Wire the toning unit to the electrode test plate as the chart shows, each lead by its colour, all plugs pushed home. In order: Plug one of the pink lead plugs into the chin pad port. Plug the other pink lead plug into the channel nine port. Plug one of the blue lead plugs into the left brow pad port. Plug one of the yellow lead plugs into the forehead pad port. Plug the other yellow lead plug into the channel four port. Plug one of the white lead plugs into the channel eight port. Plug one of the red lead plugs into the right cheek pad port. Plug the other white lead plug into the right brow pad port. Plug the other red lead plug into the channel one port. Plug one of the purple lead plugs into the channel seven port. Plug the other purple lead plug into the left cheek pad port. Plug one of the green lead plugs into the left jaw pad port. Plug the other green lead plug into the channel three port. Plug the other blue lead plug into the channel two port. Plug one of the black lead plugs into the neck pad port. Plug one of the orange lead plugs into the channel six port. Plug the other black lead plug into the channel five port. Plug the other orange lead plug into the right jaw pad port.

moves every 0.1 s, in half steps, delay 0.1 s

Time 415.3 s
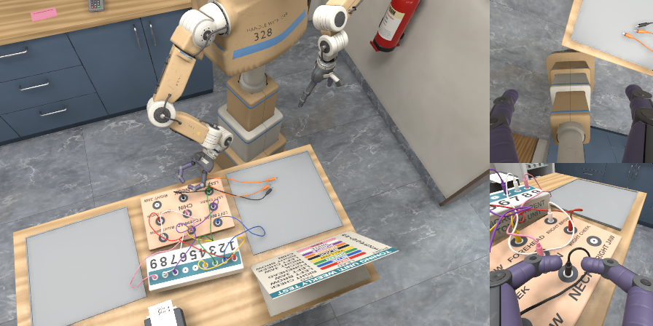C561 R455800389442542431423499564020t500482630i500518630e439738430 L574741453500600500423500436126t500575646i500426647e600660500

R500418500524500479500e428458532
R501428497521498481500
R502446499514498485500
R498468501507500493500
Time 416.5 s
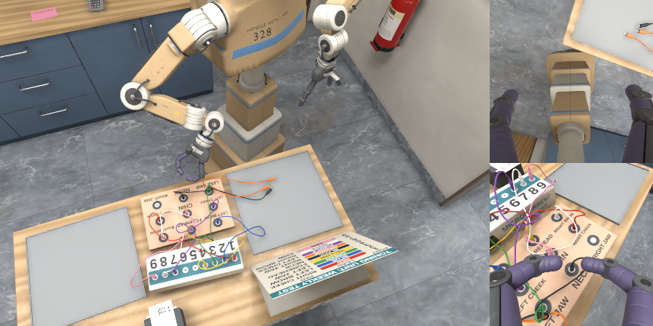C561 R457783387453565440421500562020t500482630i500518630e420729439 L574741455500600500425500434126t500575646i500426647e599660502

B480489538
B475486546
B472483553
B468481560
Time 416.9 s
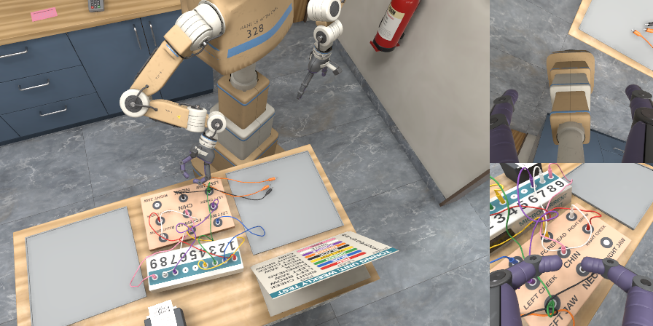C561 R464783384461565435414500551020t500482630i500518630e420729432 L572741466500600500434500425126t500575646i500426647e591660514

B465479566
B463477571
B461476574
B459474578
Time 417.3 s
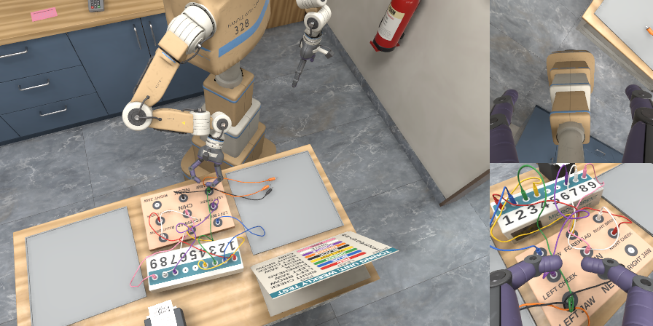C561 R476783380475565428406500533020t500482630i500518630e424729419 L565741482500600500450500413126t500575646i500426647e575660532

B458473580
B458474580
B456473583
B457473582
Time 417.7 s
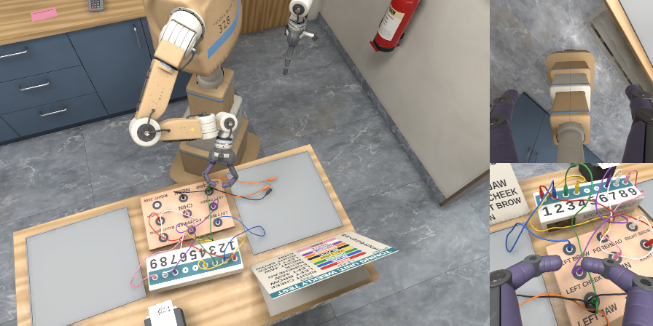C561 R491783379493565424400500509020t500482630i500518630e431729404 L552741499500600500473500404126t500575646i500426647e550660550

B459474578
B460475576
B462477572
B464478568
